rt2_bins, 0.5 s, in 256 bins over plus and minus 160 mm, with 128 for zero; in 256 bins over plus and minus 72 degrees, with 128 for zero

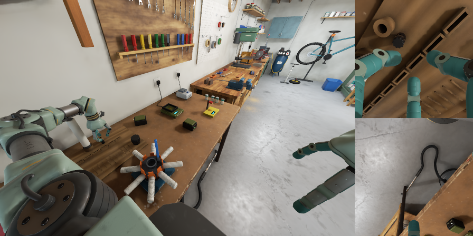R 365 -115 374, 0 0 -100, 0 100 0, 142, tips 0 -82 147, 71 41 147, -71 41 147. L 226 769 88, -1 6 -100, 94 -35 -3, 36, tips 0 26 146, 22 -13 146, -23 -13 147. Base. Head 38 36. Camera 93 57 632, 64 49 -59, 61 -79 0

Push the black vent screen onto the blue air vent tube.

0 128 128 128 128 128 128 0 128 128 128 128 128 128 128 128 128 126 138 118 128 128 128 191 128 128 128 128 128 128 128 128 128 128 128 128 128 128
